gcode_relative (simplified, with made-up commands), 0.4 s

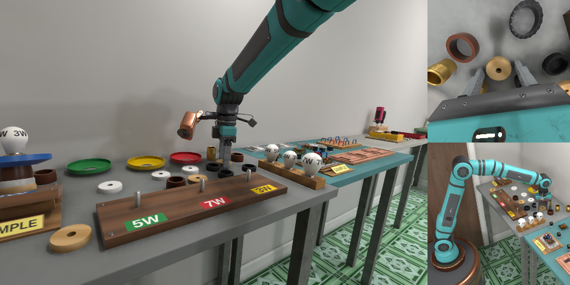R 800 -145 771, 0 0 -100, -92 38 0, 67. Camera 226 237 978, 84 -50 -21, -50 -87 5

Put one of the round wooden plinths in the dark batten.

G91 G1 X0.3 Y-0.3 Z1.0 A0.0 B0.0 C0.0 S45.6
